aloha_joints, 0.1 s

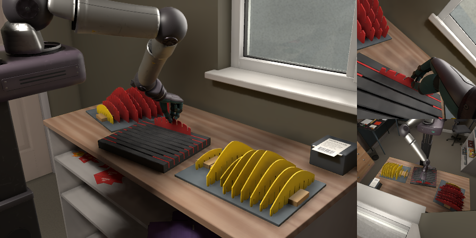R joints 25 102 52 86 20 -48 -75, 604 140 82, 12 1 -99, 99 7 12, 1, tips 15 38 124, 24 53 125, 6 55 125, -10 43 55, -22 42 51. Torso joints 929. Base. Camera -292 -932 632, 61 70 -37, 74 -67 -4
[0.431, 1.777, 0.900, 1.502, 0.341, -0.833, -1.303, 0.01, 0.015, 0.038, 0.124, 0.024, 0.053, 0.125, 0.006, 0.055, 0.125, -0.010, 0.043, 0.055, -0.022, 0.042, 0.051, 0.929, 0.000, 0.000, 0.000]

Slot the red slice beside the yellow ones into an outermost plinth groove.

[0.436, 1.755, 0.904, 1.525, 0.359, -0.841, -1.307, 0.08, 0.015, 0.036, 0.124, 0.024, 0.056, 0.125, 0.006, 0.058, 0.125, -0.010, 0.043, 0.056, -0.022, 0.042, 0.051, 0.929, 0.000, 0.000, 0.000]
